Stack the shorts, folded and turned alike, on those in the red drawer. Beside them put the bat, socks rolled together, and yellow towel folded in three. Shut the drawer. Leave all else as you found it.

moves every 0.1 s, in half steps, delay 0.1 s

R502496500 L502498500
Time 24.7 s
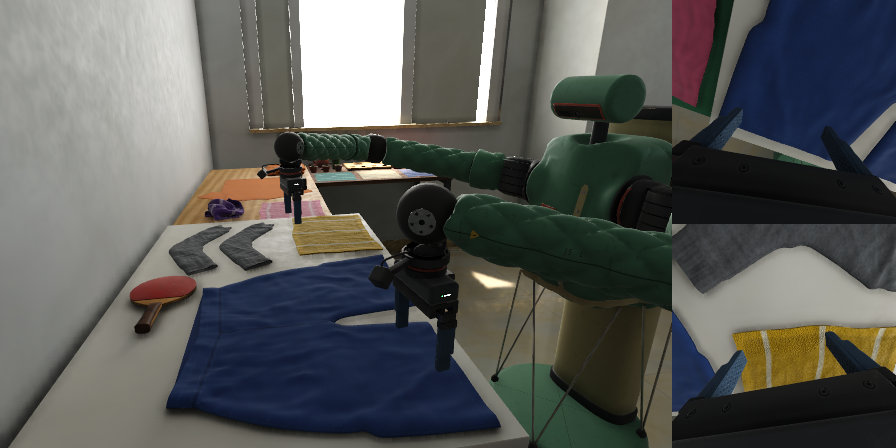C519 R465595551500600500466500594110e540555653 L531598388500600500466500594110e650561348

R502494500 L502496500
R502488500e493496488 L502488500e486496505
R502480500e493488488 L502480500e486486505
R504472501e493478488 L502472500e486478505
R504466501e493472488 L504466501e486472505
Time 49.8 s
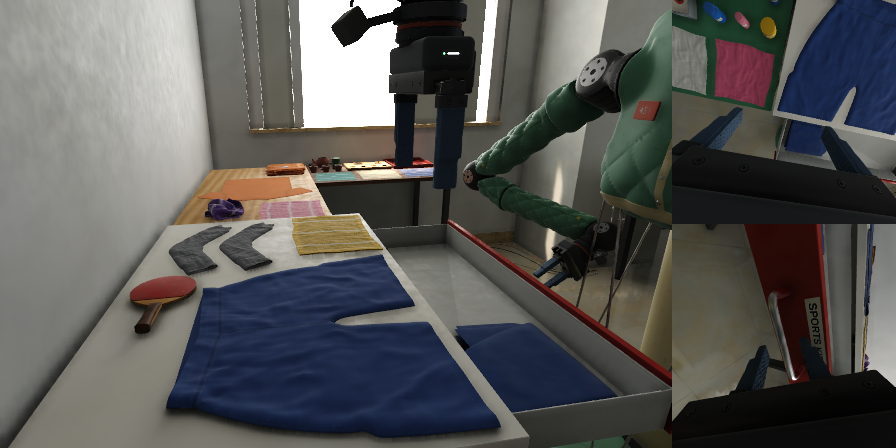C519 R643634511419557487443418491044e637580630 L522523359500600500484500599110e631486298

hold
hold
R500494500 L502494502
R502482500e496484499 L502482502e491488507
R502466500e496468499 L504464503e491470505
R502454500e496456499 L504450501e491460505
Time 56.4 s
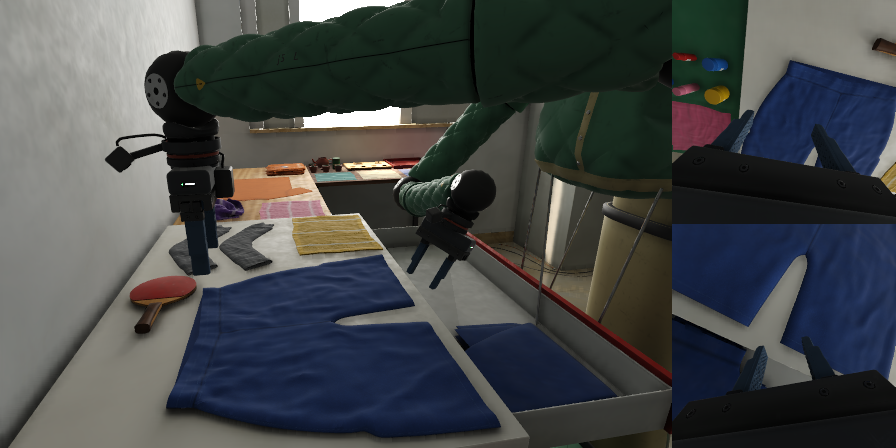C519 R543599447455589494430470565049e563582574 L454556378500600500484500599077e570486327

R491486418491526480503e509524394 L489528506500500500500
R493486416491528480500e511522390 L491532507
R494486414491528480500 L491534507500500500495
R496488412493526481500 L491534507
R497488406495528481504 L491536509500500502497
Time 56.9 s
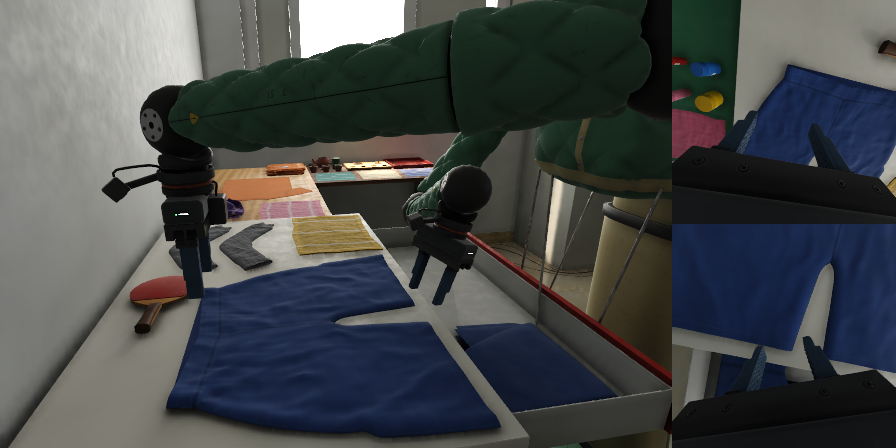C519 R541596424472596496445487583052e566589546 L450565379500600500484500599072e567491331

R499492403495528483500 L491542507
R504494399497526483500 L491550507500502500496
R506498398499524484500e519486383 L489554506e474532536
R508500400498524486500e498468396 L491558507498500500495e474532536
R510502398498522488500e468448412 L491562509e476538539
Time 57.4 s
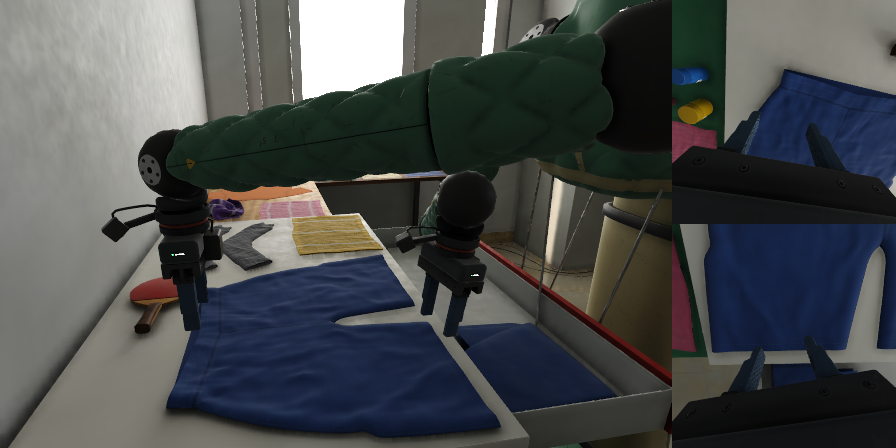C519 R541595396488599499466497594056e572589514 L447579380500600500485500599060e564497335

R509502404498520488500e447432425 L492564509e478542537
R510502414500518488500e446430433 L493558505e480540535
R509504431500516490500e454436444 L495548505500500502496e482536534
R508502449499510494500e462446459 L499534504
R505500466499506496500e470456471 L502522502
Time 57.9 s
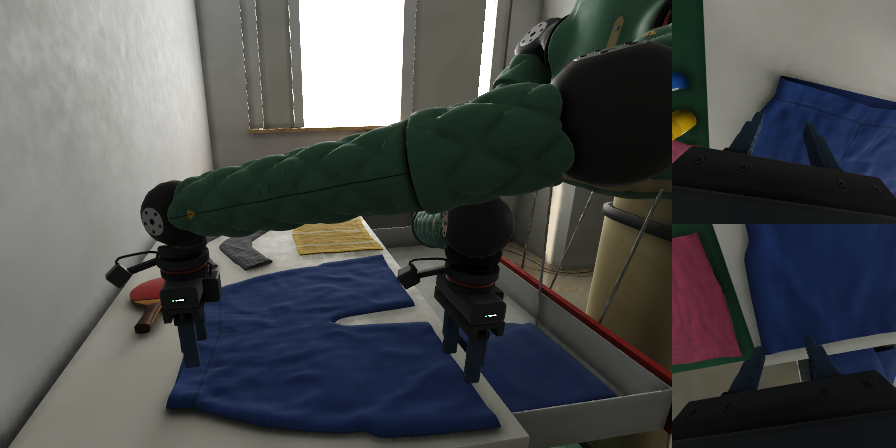C519 R543597373498600501482499598056e562574495 L445595381500600500485500599056e561504341

R503498482498504498500e480472483 L502508502500500500500
hold
R502496502 L501496504
hold
hold
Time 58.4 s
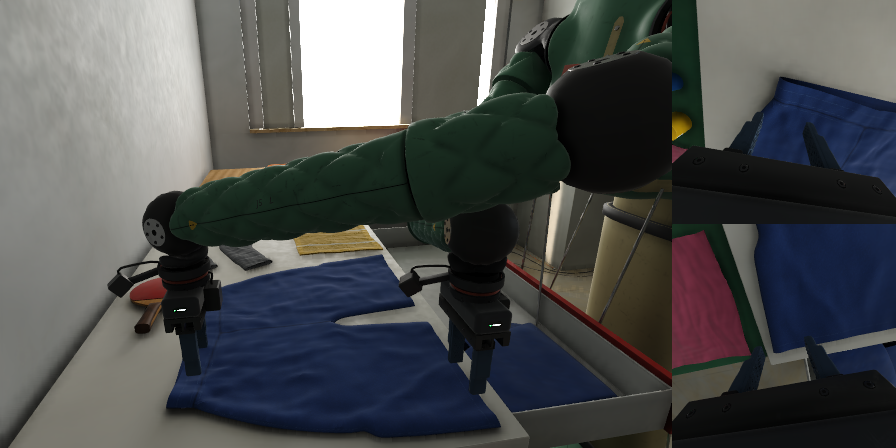C519 R543598370500600500485500599056e558569492 L445597381500600500485500599056e561506341

hold
L502494502
R499496504 L503492505
hold
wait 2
R502506502e493490495 L502506502
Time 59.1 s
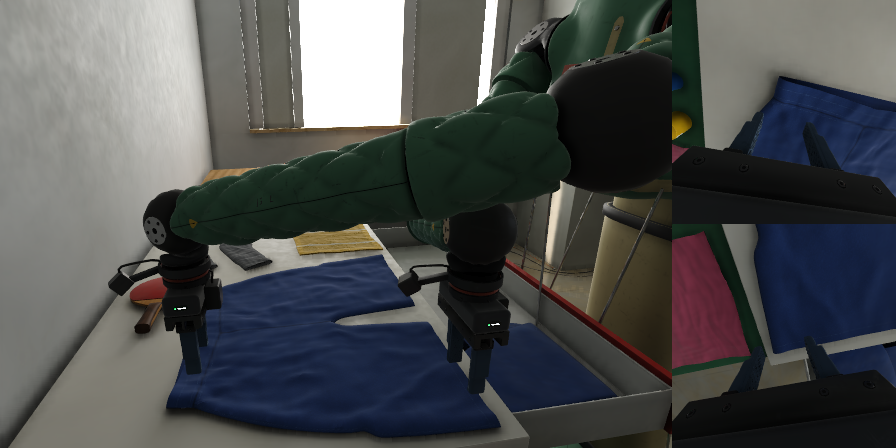C519 R543597370500600500484500599056e558569493 L445597381500600500485500599056e561506341

R500518502e486486498 L502518502
R497534504e481484503 L501532504
R497544504e489492502 L499540506
R495548503e502500498 L499546504
R495544503 L500544502
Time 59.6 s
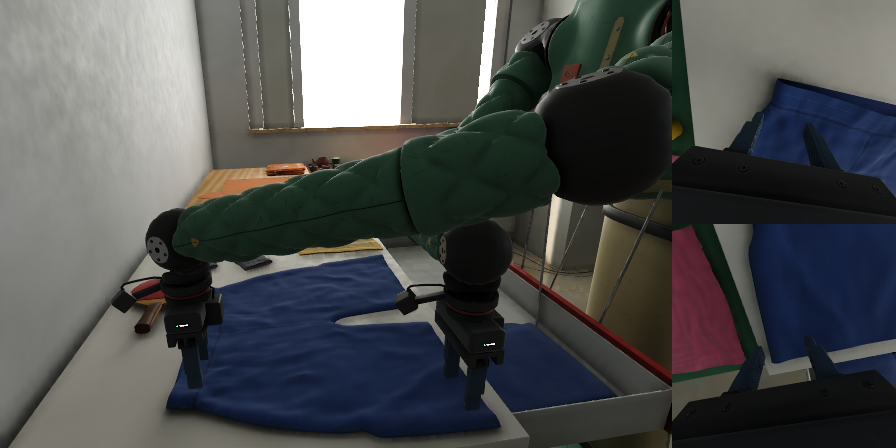C519 R542606370500600500484500599056e555567494 L444605382500600500485500599056e560509344

R498536502 L502534502
R500526502 L503524505
R502512502 L501510504
hold
hold
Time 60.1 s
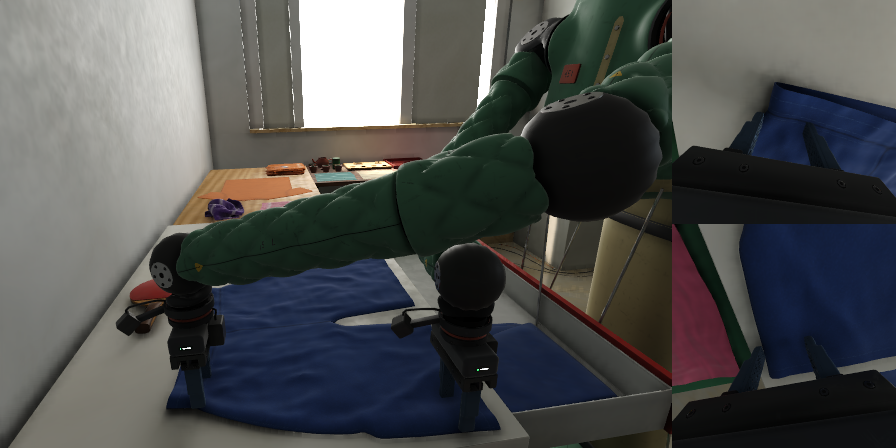C519 R541614370500600500484500599056e557569495 L444613382500600500485500599056e559514347

hold
R502498502 L502498500
R502502500 L502500500
R502504500 L504502503
R502502502 L504502503
R501502504 L502504502
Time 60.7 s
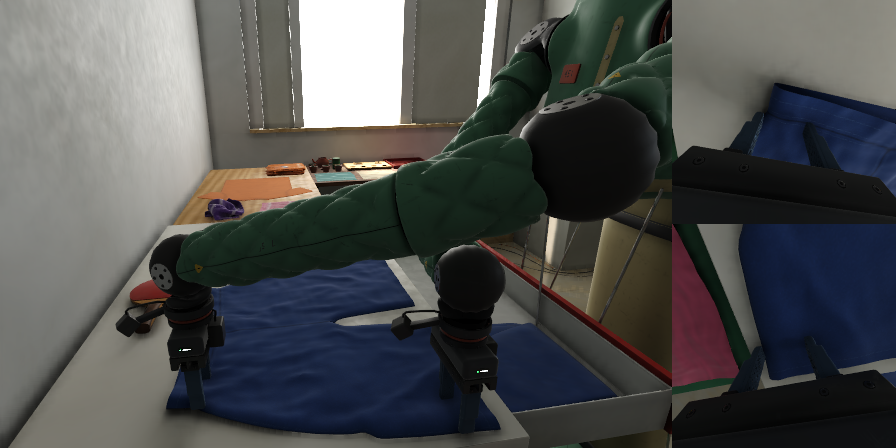C519 R541615370500600500484500599056e558570495 L444613382500600500485500599056e559515347

R502504502 L502504502
R502504502 L502504502
R502502502 L502502502
R502504502 L504504503
L504504501
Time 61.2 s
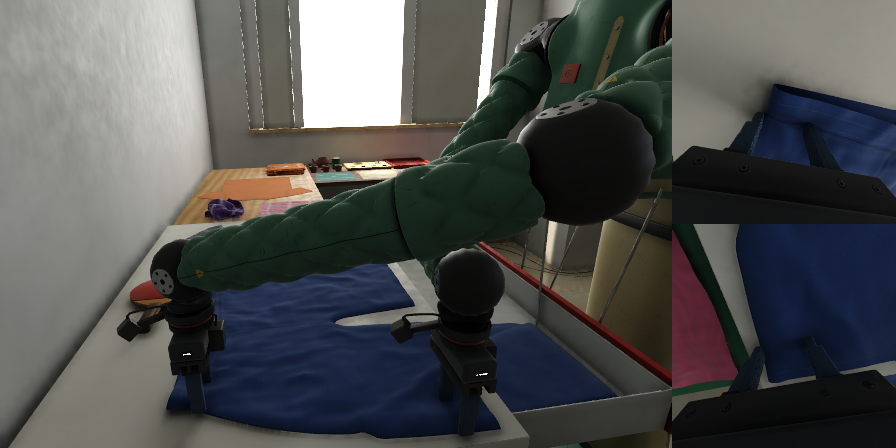C519 R541616370500600500484500599056e558570495 L444615382500600500485500599056e559516348

L502506500
hold
hold
hold
R502504502498500500492 L504504501498500500492
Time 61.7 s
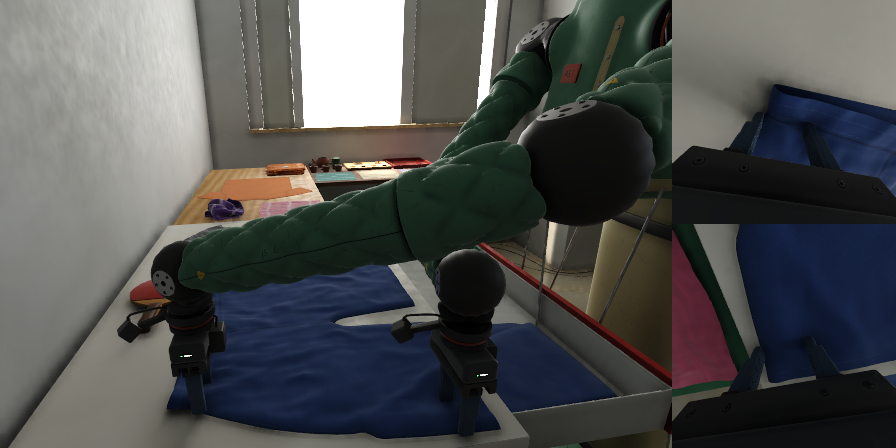C519 R541616370500600501484499599056e558570495 L444616382499600501485499599056e559516348

hold
R502502502
L502504500
R502502500500500500493 L502504500498498500493
hold
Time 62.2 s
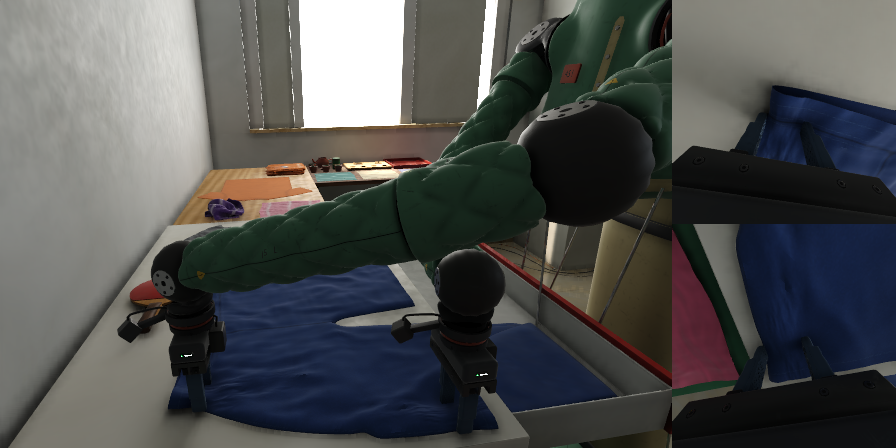C519 R541616370500600500484499599042e558570495 L444616382499600501485499599041e559517348

R502502502498500500492 L504504499498500500492
L504502501
R504502503498500500493 L504502501498500500493
hold
R504504503500500500493 L502504498498500500493
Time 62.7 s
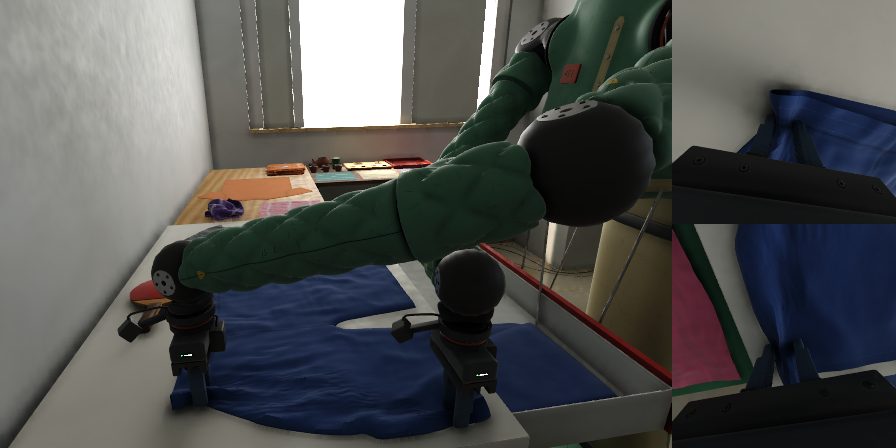C519 R541616370499600500484500599027e558570495 L444616382499600501484499599027e559516348

hold
R502502500498502498493 L504502499498500500493
hold
R502504502500500500494 L502504500498500500495
hold
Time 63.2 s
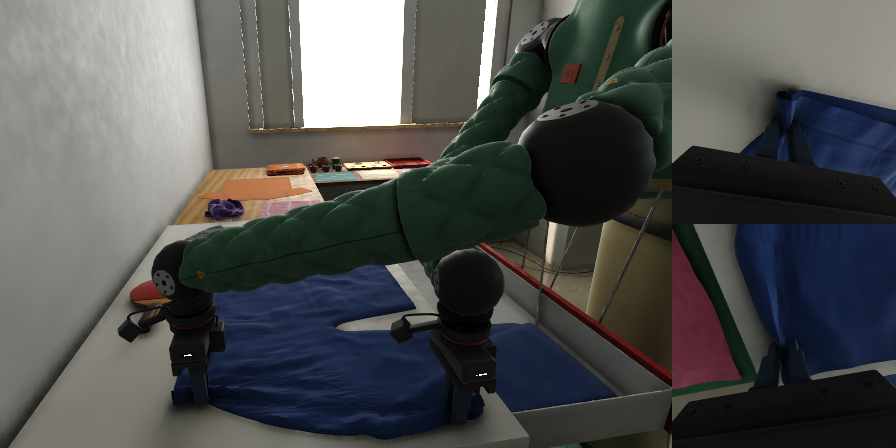C519 R541616370500600500485500599008e558570495 L444616382499600500485500599010e559516348

R504502503 L504504501500500500495
L502504500500500500495
hold
hold
R504504503 L504502501
hold
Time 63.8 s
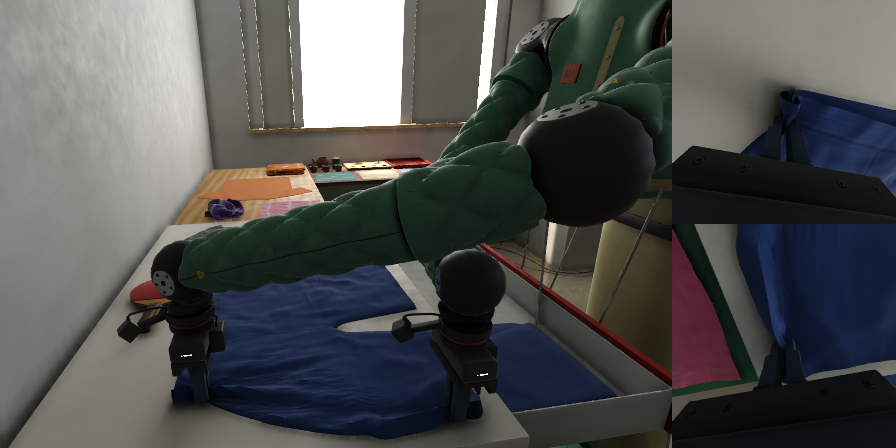C519 R541616370499600500484499599007e558570495 L444616382499600501485499599008e559517348

L502504500
R504502503
hold
L502502500
R502504502
hold
L502504500
R504502503
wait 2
R502504502
L502502500
hold
R504502503
L502504500
hold
R502504502
